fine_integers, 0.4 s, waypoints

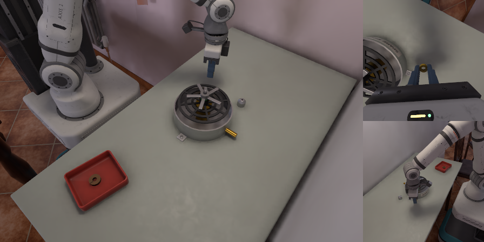R 377 340 68, 1 0 -100, -48 88 0, 20. Camera 719 -205 604, -40 47 -79, 75 66 1
37663,33973,6776,-7826,30351,-34,1958

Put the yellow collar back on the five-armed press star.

42086,25978,14994,-7821,30377,-76,977
